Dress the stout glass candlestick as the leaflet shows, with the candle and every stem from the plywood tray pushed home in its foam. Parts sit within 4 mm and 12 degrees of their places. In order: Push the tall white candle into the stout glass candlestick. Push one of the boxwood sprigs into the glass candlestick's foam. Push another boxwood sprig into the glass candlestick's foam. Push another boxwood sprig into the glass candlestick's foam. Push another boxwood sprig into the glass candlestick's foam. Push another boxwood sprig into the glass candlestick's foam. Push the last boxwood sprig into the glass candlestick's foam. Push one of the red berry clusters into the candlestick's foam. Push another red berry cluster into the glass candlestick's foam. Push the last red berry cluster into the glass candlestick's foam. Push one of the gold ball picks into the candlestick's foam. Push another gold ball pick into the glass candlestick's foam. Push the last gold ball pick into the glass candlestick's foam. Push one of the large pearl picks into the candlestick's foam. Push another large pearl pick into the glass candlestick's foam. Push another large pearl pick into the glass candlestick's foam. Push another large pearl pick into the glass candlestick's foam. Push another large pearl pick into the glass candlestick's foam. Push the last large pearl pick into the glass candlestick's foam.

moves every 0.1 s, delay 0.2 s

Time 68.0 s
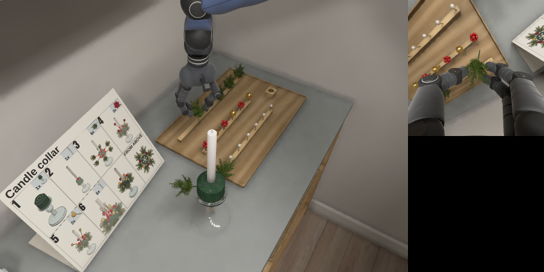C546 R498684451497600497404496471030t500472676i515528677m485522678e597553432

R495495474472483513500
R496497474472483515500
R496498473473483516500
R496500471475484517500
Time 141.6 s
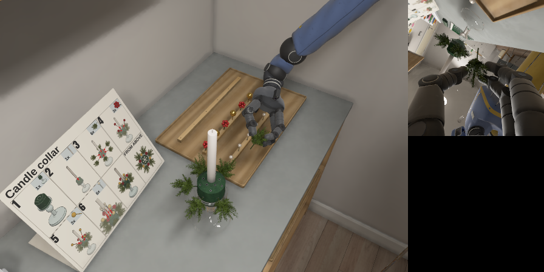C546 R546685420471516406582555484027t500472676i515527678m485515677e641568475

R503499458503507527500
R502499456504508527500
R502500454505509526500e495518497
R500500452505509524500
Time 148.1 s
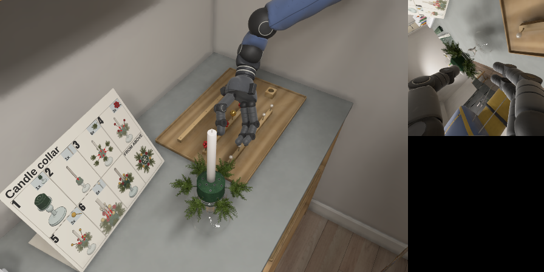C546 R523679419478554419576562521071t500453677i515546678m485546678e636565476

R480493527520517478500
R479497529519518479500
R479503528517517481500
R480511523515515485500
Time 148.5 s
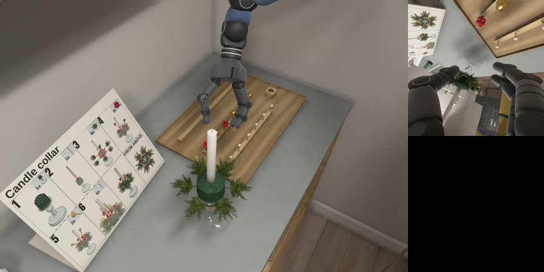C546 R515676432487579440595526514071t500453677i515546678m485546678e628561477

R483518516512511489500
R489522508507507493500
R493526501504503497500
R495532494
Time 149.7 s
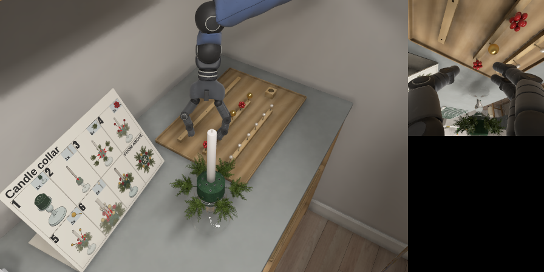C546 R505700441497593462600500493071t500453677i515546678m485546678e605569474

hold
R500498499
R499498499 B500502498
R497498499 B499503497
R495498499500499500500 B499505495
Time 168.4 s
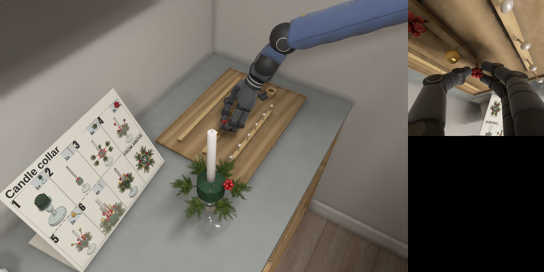C546 R523711462456590494518502402016t500480676i515520678m485518677e649576432

R500489498
R501486498
R501482499m500498499
R500480499e500491502
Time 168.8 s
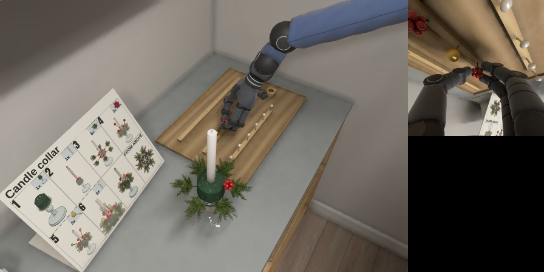C546 R523709461456590494518502402016t500480676i515519678m485518678e649575432

R499483499
R500488499
R500493498
hold
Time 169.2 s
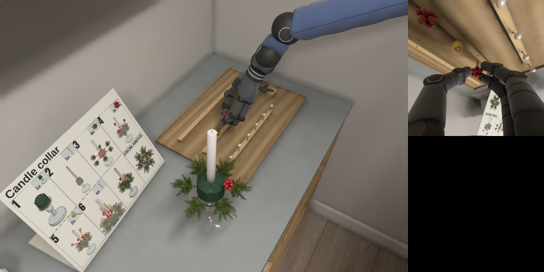C546 R523702462456590495518503402016t500480676i515519678m485517677e651571432

hold
hold
R499492493
R498486486499500500500
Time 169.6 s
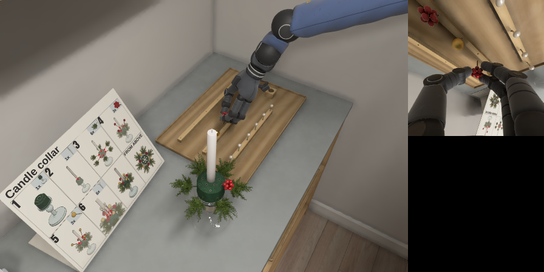C546 R523701462456590494518502402016t500480676i515519678m485517677e651571432

R496480478496501500500
R495476472492502501500
R493472465488504501500
R492470460484505501500t500506498i500494498m500497499
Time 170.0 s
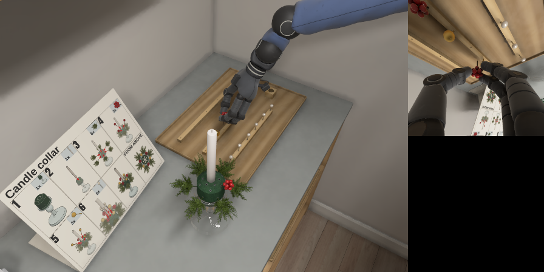C546 R521695455456589491517499401016t500480676i515519678m485517677e653569432

R492471457481505500500m500496499
R492472457479505499500t500507498
R491473457478504498500e495500500
R492474456478504497500e492499501
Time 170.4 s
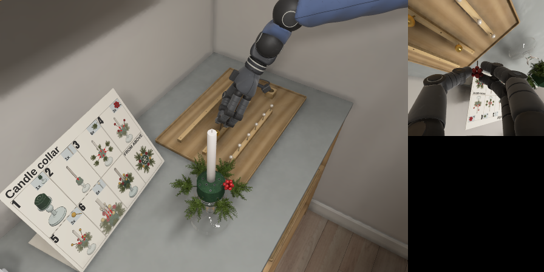C546 R517683438454585475509476403015t500480676i515519678m485517677e656568432

R491475455478504496500
R491477453479503495500
R492480451481502494500
R492482452484501495500
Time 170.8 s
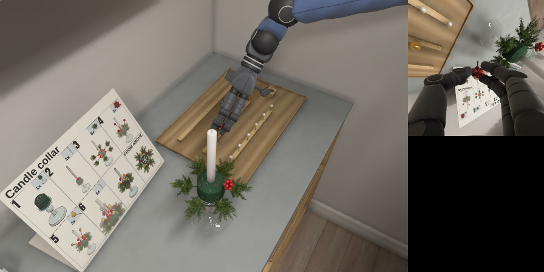C546 R513672419454576453501448415015t500481676i515519678m485517677e654567433

R494487458488500496500
R496492465492500497500
R497498474t500505498
R498502482498500500500t500504499i500495499m500497499
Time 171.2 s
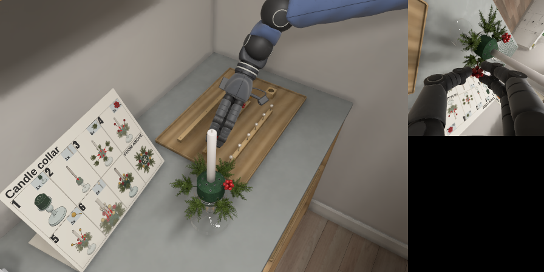C546 R510666401458568440495432427015t500481676i515519678m485517677e651570433

R499502489
hold
hold
hold
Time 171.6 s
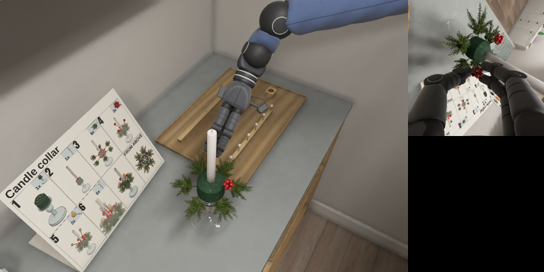C546 R509667394459566438494430429015t500480676i515519678m485517677e650572432

R501500498
R501501497501499500500
R501502496501499499500
R500502496501499499500
R500502497502499499500
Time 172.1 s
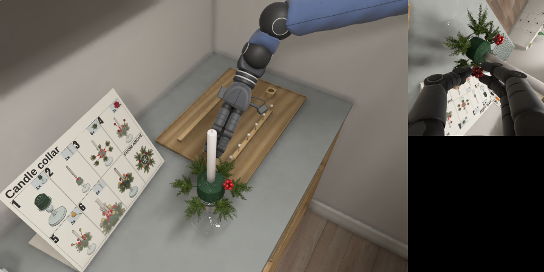C546 R509667394459567438495430429015t500480677i515519678m485517677e650573432

R500502497
R500501496
R499501496
R498501496
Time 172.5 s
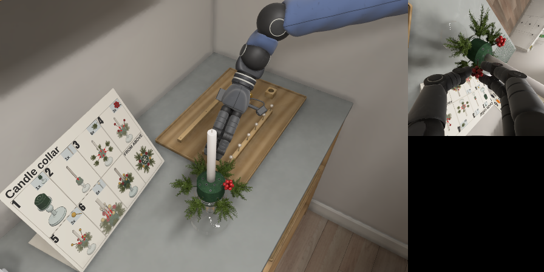C546 R509669393461568438495431427015t500480677i515519678m485517677e648573432

R498501496
R499501495
R500502495e498500500
R501503494e498501500
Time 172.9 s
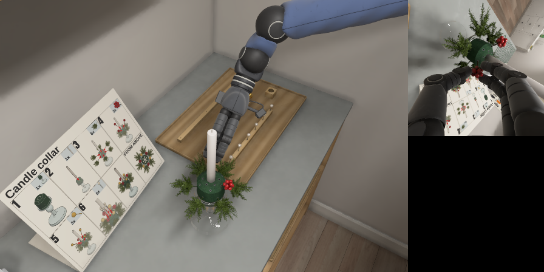C546 R509670392461568438495431427015t500480677i515519678m485517677e647574432

R500504493e497502500
R500504493
R500502495
hold
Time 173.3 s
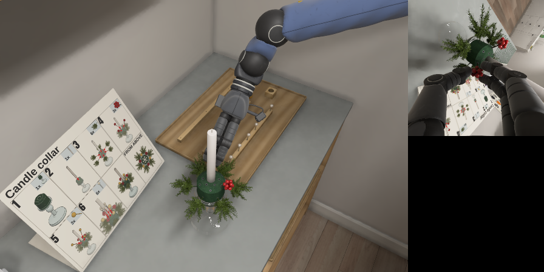C546 R509672390461568438495431428015t500480677i515519678m485517677e647574432

hold
Rt500505498i500495498
Rt500506498m500496499
Rt500505498i500496498m500497499
Rt500501500i500499500m500499500
R501498498t500499500i500501500m500501500
R501498499t500497500i500502500m500502500
R501497500t500496500i500504500m500504500
R504491505t500495500i500505500m500505500
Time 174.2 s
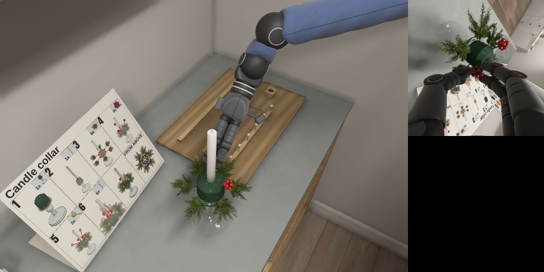C546 R509673390461568438495431427017t500479677i515520678m485517677e647574432

R508484512t500493500i500508500m500510500
R511482520i500506500m500510500
R511486526t500496500m500506501
R511492534502500501500
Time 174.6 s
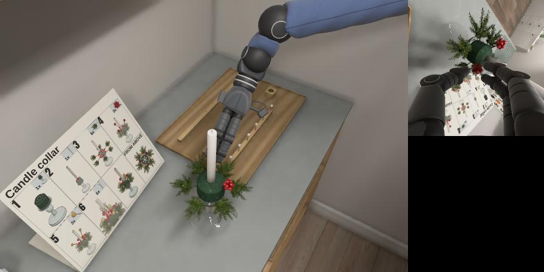C546 R511669394460568439495432427030t500473677i515526678m485524677e649572432

R512497541505500502500
R514504549508500503500m500499500e509491500
R515509552510499504500e507492500
R516512553512498505500e508494499
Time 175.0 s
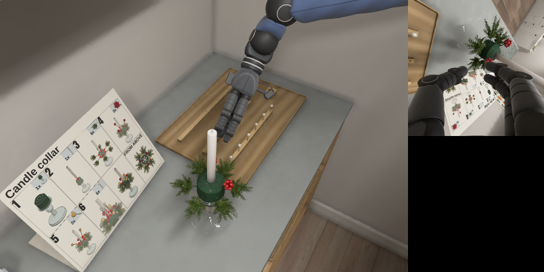C546 R516666410459570442496435424036t500471677i515528678m485529678e654569432

R517514552514498505500e509496499
R518517550516498504500e510497498
R517518548517498504500e508498499
R517518547517497503500
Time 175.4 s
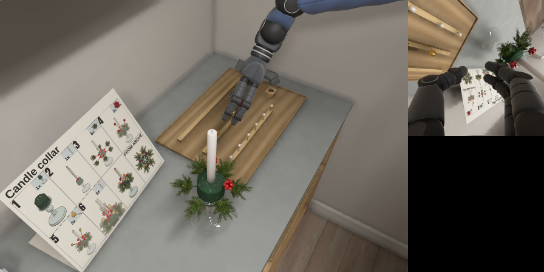C546 R524673434455576453503449414036t500470677i515528678m485528678e658566432

R518520547518497502500
R517521547518497502500
R518523545518496501500
R518524545517496500500
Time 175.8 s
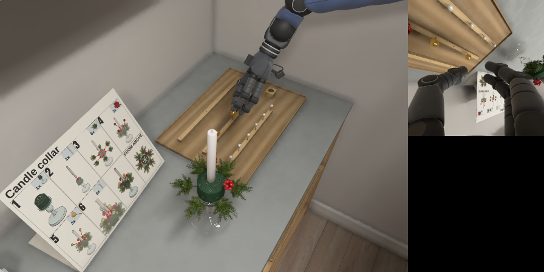C546 R531682455454584471509471405036t500470677i515528678m485528678e661565432

R518525545516497500500e494504501
R517524541513497499500
R516522537511498499500
R512519527507499499500
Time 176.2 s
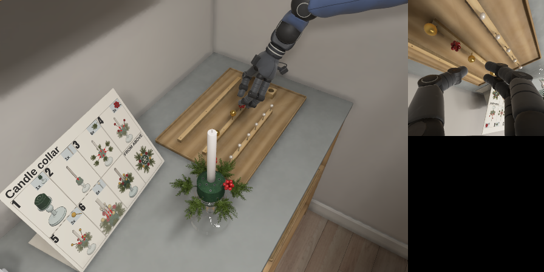C546 R540693476455588487516493401036t500470677i515528678m485528678e661566431

R508513518505499499500
R503506508
hold
hold
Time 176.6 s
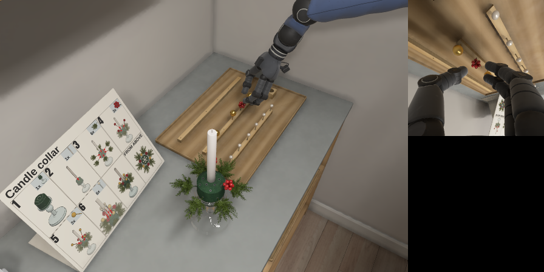C546 R544701487457590493518501402036t500470677i515528678m485528678e658568432

hold
R498501498
R496506498
R494512497
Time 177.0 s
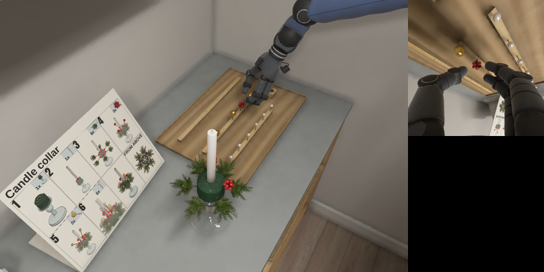C546 R544701487457590494518502402036t500470677i515528678m485528678e658568432

R492515497500501501500
R492514497
R493512497
R496507498501500500500
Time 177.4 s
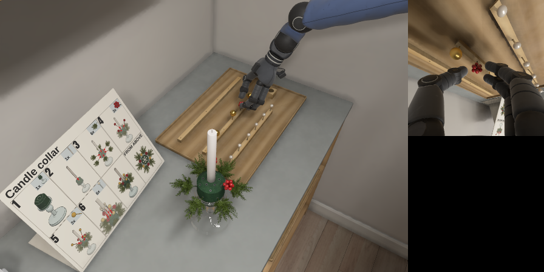C546 R541707487456590494518502402036t500470677i515528678m485528678e655571432

R498502499
hold
hold
R500498498
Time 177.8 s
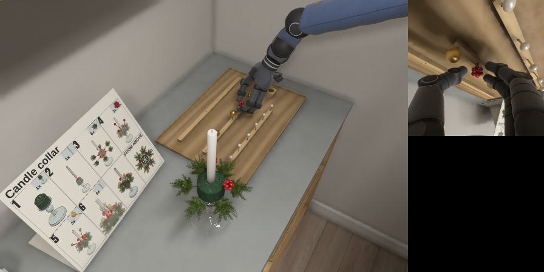C546 R540711486456590494518502402036t500470677i515528678m485528678e652574432

hold
Rt500504500i500495500m500496500
Rt500512500i500487500m500488500
Rt500512500m500488500
Rt500503499i500497499m500497499
Rt500505498i500496498m500496498
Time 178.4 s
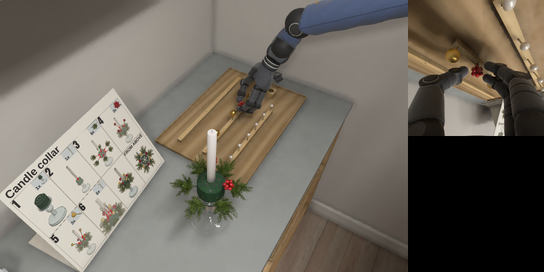C546 R539711486456590494518502402028t500474677i515524679m485525678e652574432

Rt500506497i500495497
Rm500496499
R500496498
R501494498t500504499i500496499
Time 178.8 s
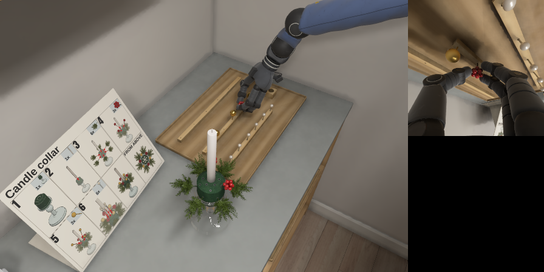C546 R540711486456590494518502402016t500480676i515519678m485518677e652574432

R501490499t500503499
R501486499
R500481499m500498500
R501480498
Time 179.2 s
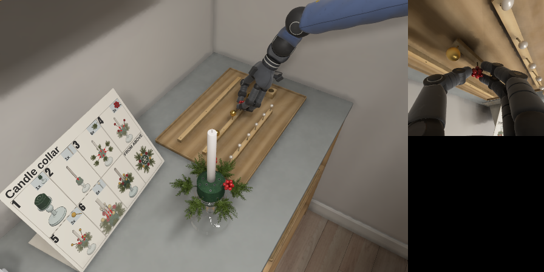C546 R540709486456590494518502402016t500480676i515519678m485518677e653573432

R501483498
R500488499
R499493499
hold
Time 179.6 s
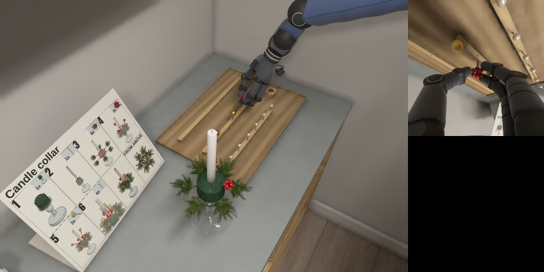C546 R540702486456590495517503402016t500480676i515519678m485518678e656570432

hold
R501498498
hold
hold
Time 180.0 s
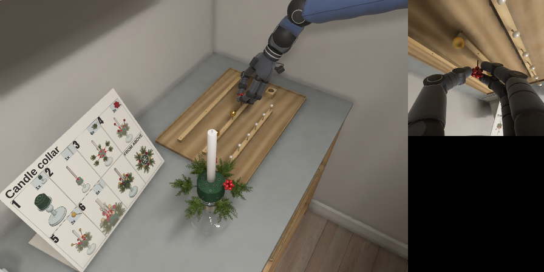C546 R539701486456590494518502402016t500480676i515519678m485518678e656570432

hold
R501497499t500504499m500497499
hold
hold
R500498498
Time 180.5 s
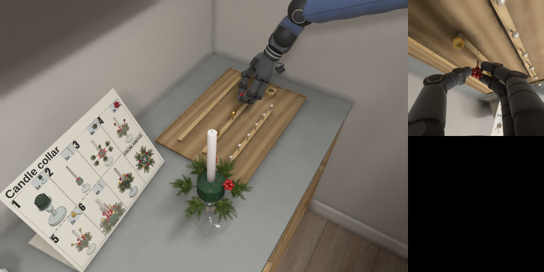C546 R540700486456590494518502402016t500480676i515519678m485518678e656570432

hold
R500492498
R500481497
R498466494e505486501
R496453490e507481502
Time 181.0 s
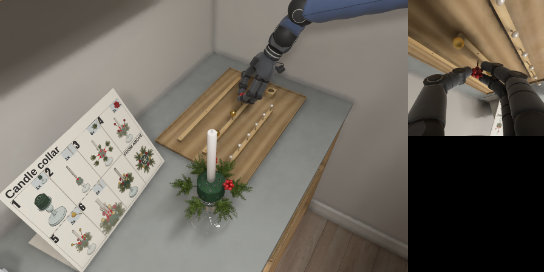C546 R540700486456590494518502402016t500480676i515519678m485517678e656569432

R494443484
R493437480t500505498i500495499m500496498
R490435477t500506498m500495498
R488436474t500507498
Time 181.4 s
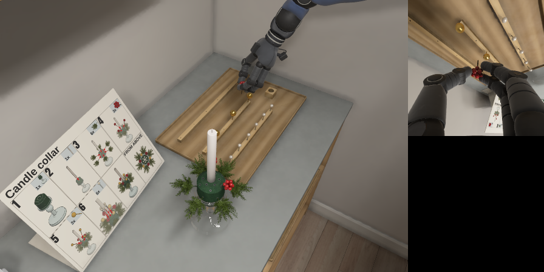C546 R538682483456590495517503402016t500480676i515519678m485517678e663561432

R487438471
R486438469i500495498e501483501
R485440468499499499500e496482502
R484442466498497499500
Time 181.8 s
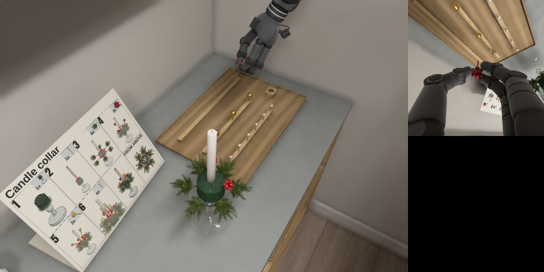C546 R533655473456589495517503402015t500481676i515519678m485517677e669554431

R483445464496495498500
R482447462494494496500
R480450459493492495500
R478453456494491494500
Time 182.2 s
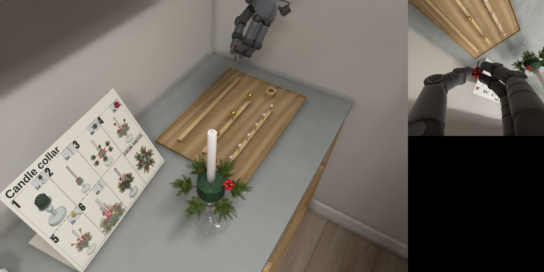C546 R526631459457590492520501402015t500481676i515519678m485517677e667547431

R477457454494490493500e457481506
R477462451494489492500e452480505
R476468449495488491500e447479503
R475476446496488490500e442475500
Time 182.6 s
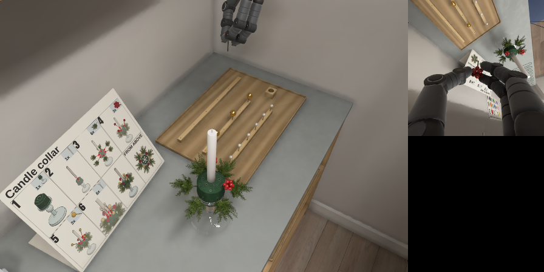C546 R518612442465591480531491405015t500481676i515519678m485517677e653540434

R473485444497488489500e440466496
R472494441499488488500e438455491
R473505441501488488500e433447484
R475515444503488488500t500504499i500497500m500497499e432457481
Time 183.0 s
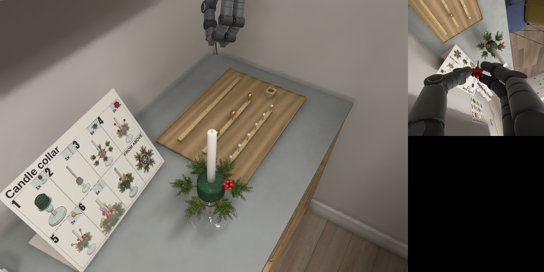C546 R507602420481594470544481412015t500481676i515519678m485517677e631529434

R479524448504489488500i500496499e431472479
R482531454505490489500e432481477
R484536458506491489500i500496499e433492476
R485542461508492490500t500505498m500496499e433503475
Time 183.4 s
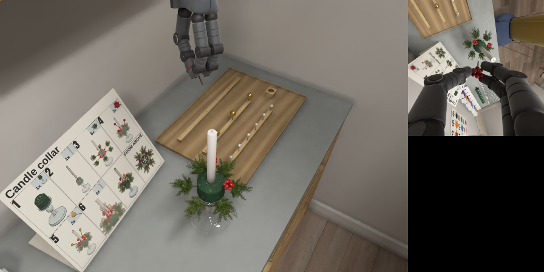C546 R497608397504596472555475420015t500480676i515519678m485517677e602510427

R487548462509492490500t500504498i500497499m500497499
R489551465510493491500t500505498i500496499m500496499
R491554468510494492500t500506498e439517469
R494555472510495493500i500495498m500495498e443510465
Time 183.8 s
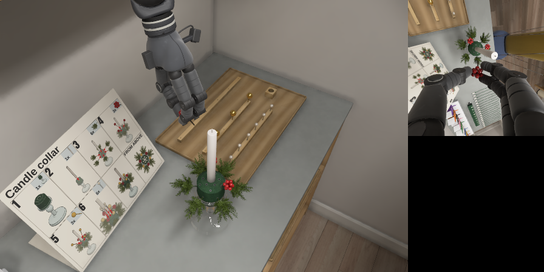C546 R490629380524596486561473425015t500480676i515519678m485517677e567512414

R497553476509495495500e449513466
R501550483508496496500t500507498i500494498m500494498e459512470
R505543489505498498500e471514479
R508531496503499500500
